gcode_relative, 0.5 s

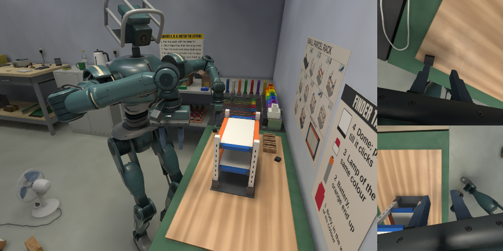R 519 -209 305, 0 0 -100, -75 -66 0, 41. L 240 365 93, 1 -3 -100, 71 -70 3, 39. Base. Camera 955 -553 645, -65 62 -45, 70 72 -3

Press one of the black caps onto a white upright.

T1 G91 G1 X0.0 Y0.0 Z0.0 A0.0 B0.0 C0.0 S41.1
T2 G91 G1 X-24.0 Y10.8 Z-34.3 A0.9 B0.6 C1.1 S39.5
